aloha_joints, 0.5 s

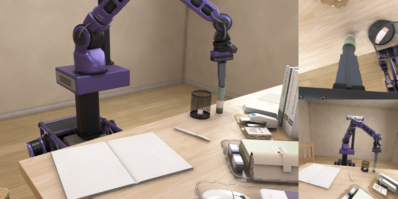R joints -23 41 21 87 -17 50 -105, 480 351 875, 6 7 -100, -45 -89 -9, 0. Torso joints 56. Camera 1202 -590 1193, -74 59 -32, 61 79 2
[-0.398, 0.715, 0.364, 1.517, -0.291, 0.872, -1.828, 0.00, 0.056]

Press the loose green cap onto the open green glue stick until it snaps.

[-0.472, 0.812, 0.321, 1.407, -0.342, 1.004, -1.788, 0.00, 0.054]
